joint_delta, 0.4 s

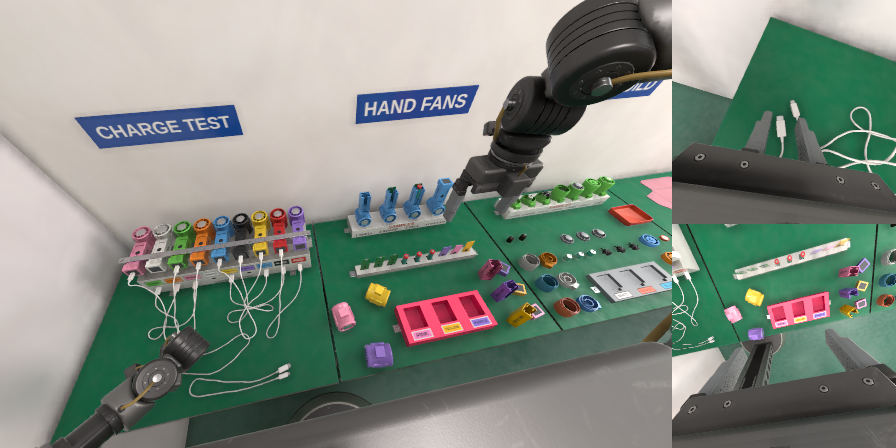R joints -35 134 39 127 -63 23 160, 415 -358 479, 0 0 -100, 1 -100 0, 110. L joints 3 39 -46 98 7 -106 131, 327 444 59, -7 68 -73, 99 10 0, 33. Torso joints 925. Base. Camera 127 -14 837, 64 -12 -76, -18 -98 0

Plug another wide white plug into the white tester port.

L506494490474498522504500 B500500500
